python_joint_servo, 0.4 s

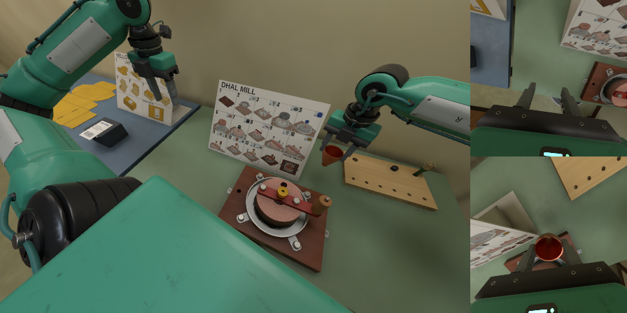R joints 101 22 -94 98 -80 89 -95, 559 -28 184, 0 0 -100, -17 -99 0, 54. L joints 135 88 -103 122 110 -116 48, 367 460 300, 0 0 -100, 17 -99 0, 53. Torso joints 561. Base. Camera 119 45 548, 54 36 -76, 56 -83 0
right.servo_j([1.771, 0.386, -1.637, 1.703, -1.390, 1.556, -1.659])
right.gripper.move(0.054)
left.servo_j([2.363, 1.543, -1.794, 2.137, 1.917, -2.026, 0.846])
left.gripper.move(0.053)
torso.move(0.561)
base.move(0.000, 0.000, 0.000)

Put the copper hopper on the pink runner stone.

right.servo_j([1.819, 0.295, -1.620, 1.868, -1.335, 1.524, -1.407])
right.gripper.move(0.044)
left.servo_j([2.364, 1.541, -1.792, 2.135, 1.920, -2.028, 0.847])
torso.move(0.560)
